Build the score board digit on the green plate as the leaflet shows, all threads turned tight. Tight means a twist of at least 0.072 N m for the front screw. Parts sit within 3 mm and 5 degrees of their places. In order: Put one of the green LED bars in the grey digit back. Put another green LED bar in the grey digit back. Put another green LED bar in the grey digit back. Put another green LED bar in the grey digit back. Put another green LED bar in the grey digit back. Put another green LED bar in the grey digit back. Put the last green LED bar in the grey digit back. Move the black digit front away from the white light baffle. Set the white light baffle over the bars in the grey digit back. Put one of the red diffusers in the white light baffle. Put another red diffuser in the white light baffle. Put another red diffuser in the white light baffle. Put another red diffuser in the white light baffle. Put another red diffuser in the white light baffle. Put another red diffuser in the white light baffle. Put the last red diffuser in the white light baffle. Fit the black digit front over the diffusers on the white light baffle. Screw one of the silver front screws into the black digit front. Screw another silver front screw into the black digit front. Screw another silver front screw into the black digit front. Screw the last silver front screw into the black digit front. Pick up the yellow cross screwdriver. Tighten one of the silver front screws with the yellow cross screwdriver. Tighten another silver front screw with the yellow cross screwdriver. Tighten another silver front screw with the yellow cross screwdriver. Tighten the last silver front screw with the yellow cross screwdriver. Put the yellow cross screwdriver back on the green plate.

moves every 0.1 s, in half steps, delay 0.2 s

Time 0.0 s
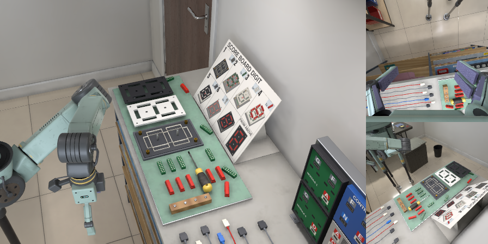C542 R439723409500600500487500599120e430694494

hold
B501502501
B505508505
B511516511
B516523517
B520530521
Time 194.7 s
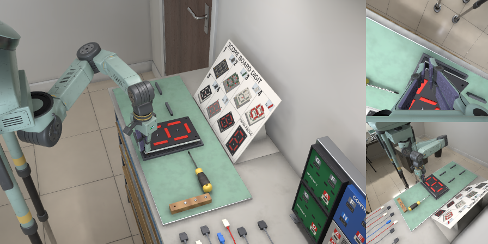C542 R467762508501600500445500584008e415714580

R500500506501624501500e497502503
R501500507500622500500
R503500506500618500500e506530503
R503500503500576500500
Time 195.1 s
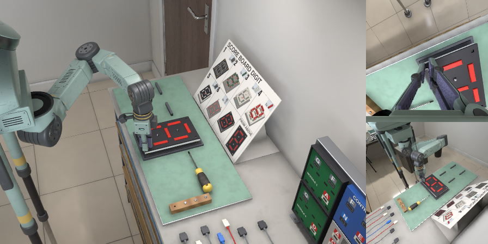C542 R467762509500600500531500595008e414715581

hold
R500500500
hold
R500500500500500500510
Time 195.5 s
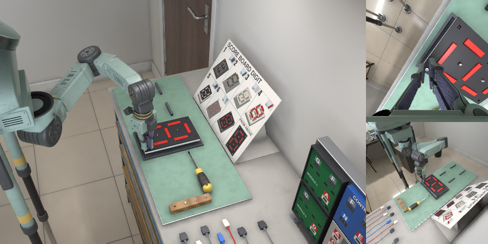C542 R467762510500600500561500580008e415718581

R500500500500500500507
hold
hold
R500498500
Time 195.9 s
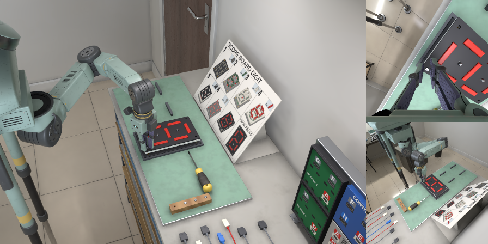C542 R467761510500600500561500580015e415718581

R500486500
R503472494500496500500
R512466480500480500500
R520468463500462500500
R530480448500444500500
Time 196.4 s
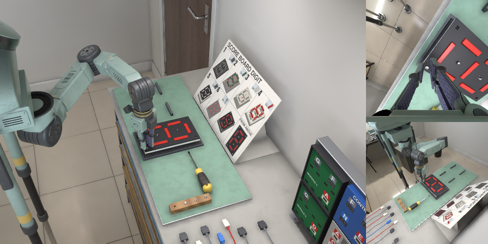C542 R468758509500600500559500581015e417715580

R535494438500432500500
R539500431500426500500
R539500431500426500500
R539500431499426499500
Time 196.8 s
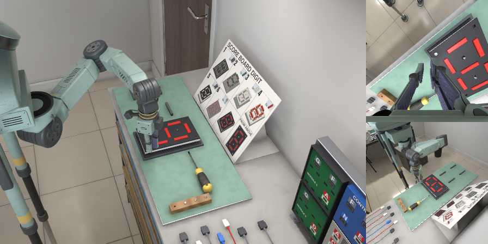C542 R474754497500600500520500598015e428705571

R540500430499426499500e549456444
R539500431499426499500e553476443
R539500431499426499500e557498444
R536500431499426499500e553498443
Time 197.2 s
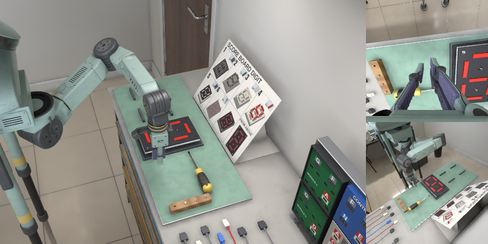C542 R483754483500600500467500595015e440697560

R538500433499426499500e550498440
R538500433500426497500e550508440
R539500431500426500500e547506437
R538500433500428500500e538492435
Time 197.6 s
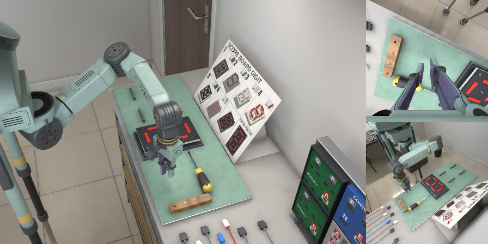C542 R491754468500600500423500564015e451698547

R539500431499428499500
R535506438500432497500e533508440
R530514448499442499500e532524452
R519524468499464499500
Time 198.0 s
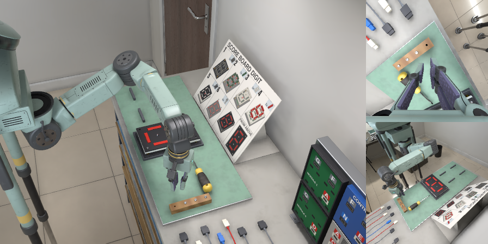C542 R499754454499600500402499518015e459698533

R509528486499484499500
R501522496
R500512500
R500506500
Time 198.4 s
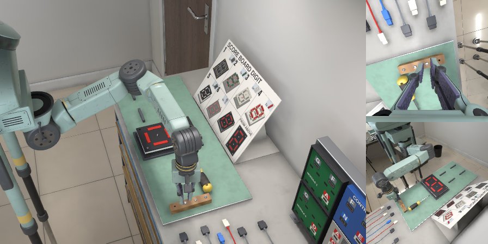C542 R502759448500600500400500495015e462701529

hold
hold
hold
R500510500
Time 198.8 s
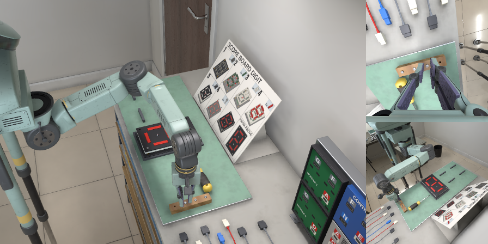C542 R502760448500600500400500495015e462702529

R500520500
R500522500
R500516500
R500512500
R501508499
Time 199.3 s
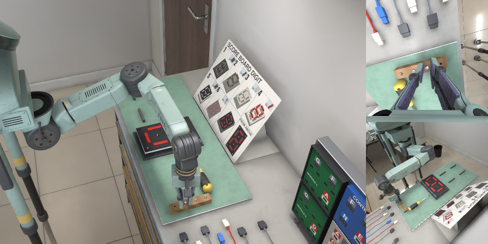C542 R502764448500600500400500495015e462703530

hold
R500502500
R500500500500500500485
hold
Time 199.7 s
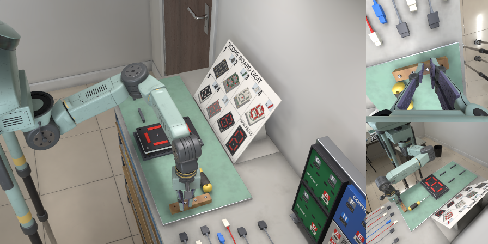C542 R502765448500600500400500495015e463704529

hold
hold
hold
hold
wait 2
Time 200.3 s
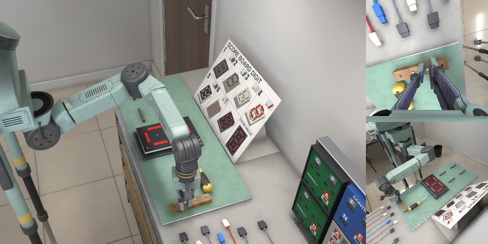C542 R502765448500600500400500495009e463704529

hold
hold
hold
hold
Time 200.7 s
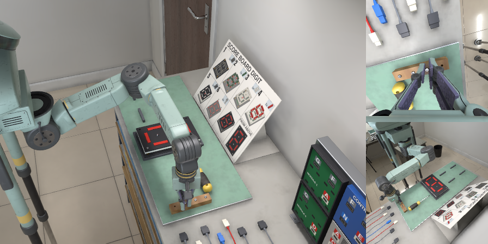C542 R502765448500600500400500495008e463704529

R500486500
R500472500
R500452500
R500442503500496500500
R500446511500484500500
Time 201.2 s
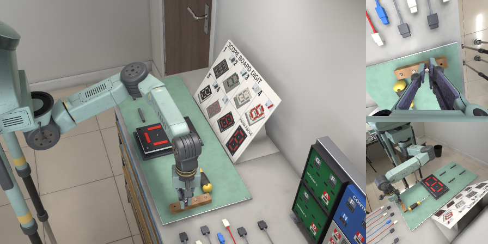C542 R502761448500600500400500495008e462701529

R501460524501466501500
R507478544501442501500
R509492558500420500500e484506541
R509500564500410500500e482514548
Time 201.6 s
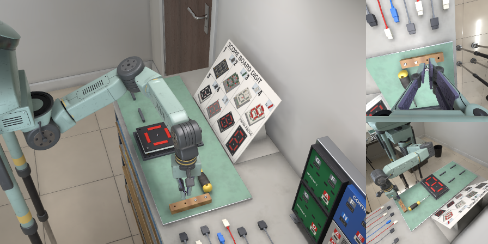C542 R502751451500600500402500478008e459696532

R508502565500408500500
R508500565500410500500e473492541
R509500564500410500500e478508541
R511500565501410501500e477506539
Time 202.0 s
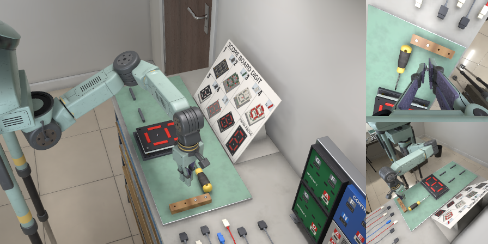C542 R504751465500600500435500424008e454697541

R509500564501410501500
R508500565501408499500
R508500565501408499500e474506536
R508500565500410500500e478514535
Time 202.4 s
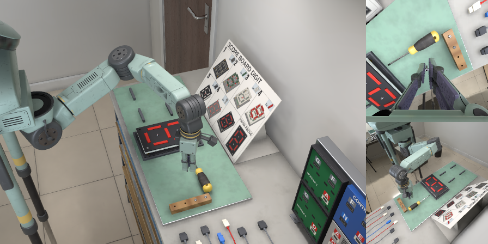C542 R506751478500600500496500400008e448695549

R511502565500410500500
R509500564500410500500
R509500564500408500500e477508528
R509500567500408500500e478514529
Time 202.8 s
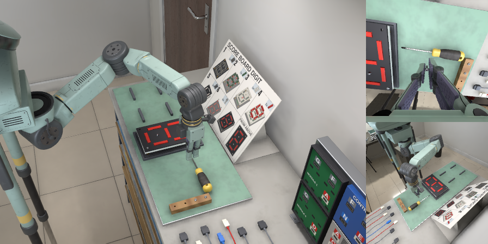C542 R508751492500600500557500418008e443696556

R509502567500408500500e476502524
R508498565500410500500
R508498565500408500500e474490517
R511500565500408500500e481510521
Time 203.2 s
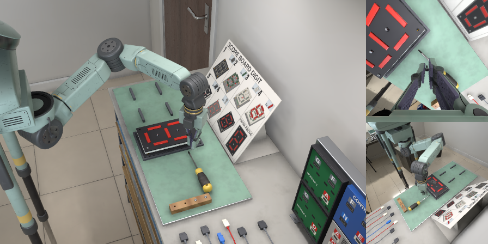C542 R510751506500600500596500471008e437696561

R509502564501410501500e484512518
R508504559500416500500
R506506550501430499500
R504516533501454499500
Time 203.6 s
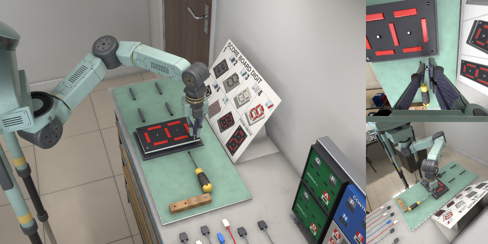C542 R512751519500600500594500535008e433697565

R503526514500480500500
R500524503500494500500
R500514500
R500506500500500500500
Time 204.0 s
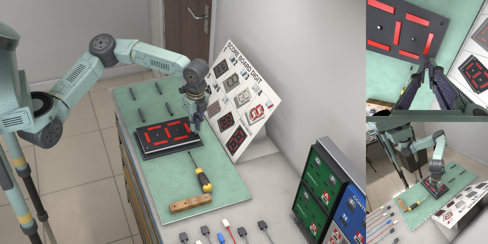C542 R512755525500600500580500560008e432698566

hold
hold
hold
R500502500
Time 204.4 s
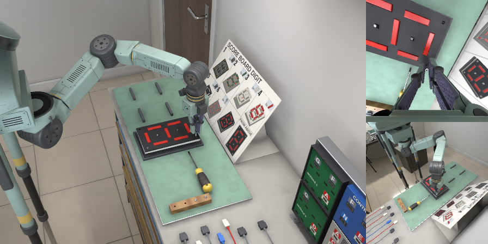C542 R512756525500600500580500561008e432698566

hold
R499504501
R499504501
R500504500
R500504500
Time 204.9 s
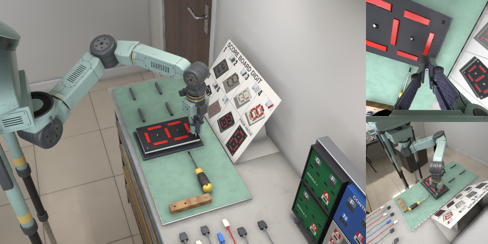C542 R512757525500600500580500560008e432698566

R500504500
hold
hold
hold
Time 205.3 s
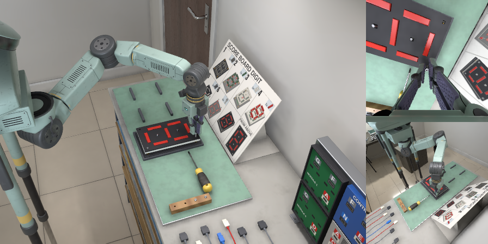C542 R512758525500600500580500560008e432699566

R500506500
R500512500
R500514500
R500516500
R500518500
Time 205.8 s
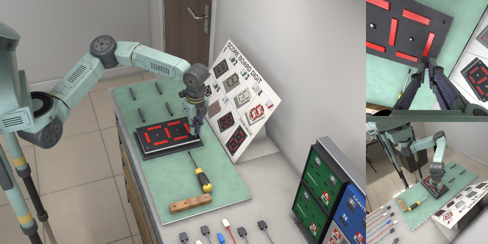C542 R512758525501600500580500560008e432699567

R501518501500508503500
R503518503500548503500
R504516504501592501500
R506516506501618501500
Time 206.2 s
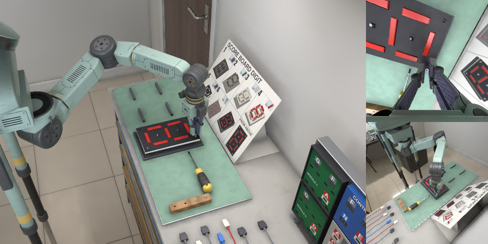C542 R513759525501600500583500556008e432700567

R507514504501620501500
R507500499500622500500
R506498497501620499500
R506498494500620500500e511526500
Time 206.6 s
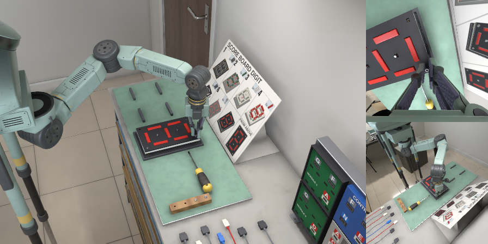C542 R514761526500600500597500477008e434706567

R506498494500622500500
R503498494500622500500
R501498493500622500500
R500498492500622500500
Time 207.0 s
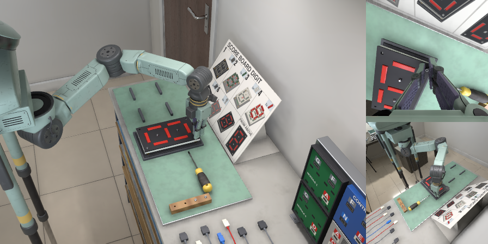C542 R515761525500600500545500411008e436710567

R499498493500622500500
R496498493499620501500
R496498493499622501500
R494498494500624500500
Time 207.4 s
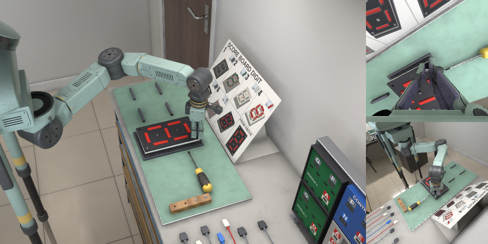C542 R515761523500600500461501408008e437713567

R493498496500622500500
R493498498500620500500
R493498499501620501500e494494503
R493498501501622501500
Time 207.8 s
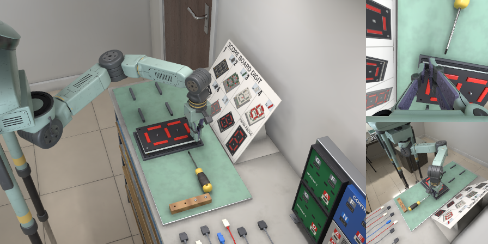C542 R514761522501600500404501471008e437715568

R493498501501622501500
R493498504500620500500
R494498506500622500500
R497498506500620500500e499500501
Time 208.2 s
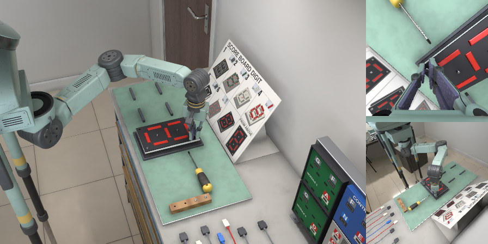C542 R512761522500600500417500556008e436716569

R499498507501620501500e494478500
R499498507500624500500
R501498507501614499500
R501498504501572499500
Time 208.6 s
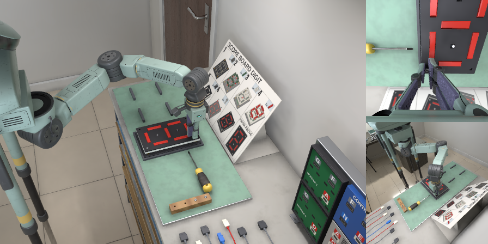C542 R512761524500600500490500599008e435715569

hold
R500498500500504500500
hold
hold
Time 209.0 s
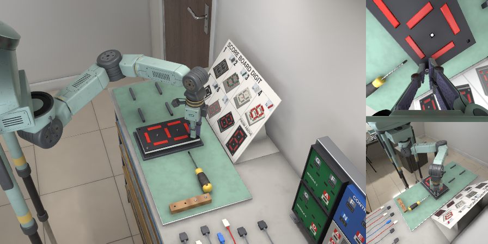C542 R512761525500600500532500595008e435716569

R500498500500500500510
R500498500500500500507
hold
hold
R500500500500492500500
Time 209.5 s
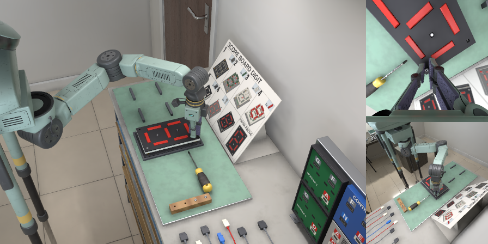C542 R512761525500600500532500595014e435715569

R500500497500452500500
R500498494500408500500
R501498493500384500500
R501500493500378500500
